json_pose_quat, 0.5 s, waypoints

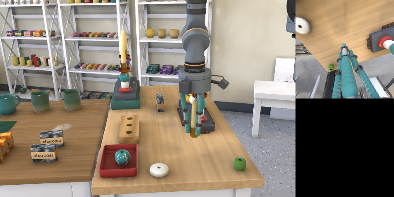R 419 219 79, 0 -1 -100, 96 -29 0, 26. Base. Camera -155 914 519, 71 -61 -35, -66 -75 -3
{"arm": {"position": [0.419, 0.219, 0.079], "rotation": [0.005, 0.803, 0.596, -0.005], "gripper": 0.026}, "base": [0.000, 0.000, 0.000]}

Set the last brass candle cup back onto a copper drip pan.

{"arm": {"position": [0.557, 0.192, 0.154], "rotation": [-0.001, 0.689, 0.725, 0.000], "gripper": 0.021}}
